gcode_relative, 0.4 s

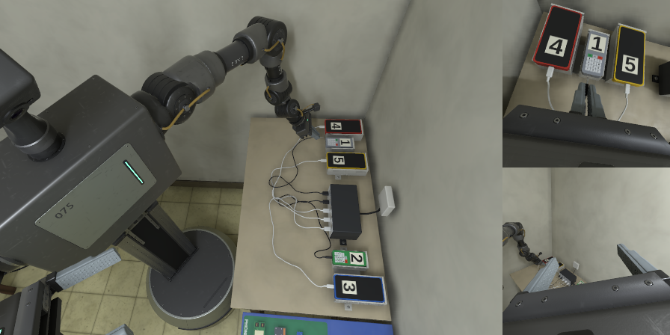R 389 -67 746, 36 93 -7, 86 -30 41, 110. L 254 731 84, 51 34 -79, 56 -83 0, 7. Base. Camera 569 10 1104, -37 36 -86, 78 62 -7

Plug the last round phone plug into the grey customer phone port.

T2 G91 G1 X6.4 Y-4.5 Z-20.4 A0.0 B0.0 C0.0 S0.0
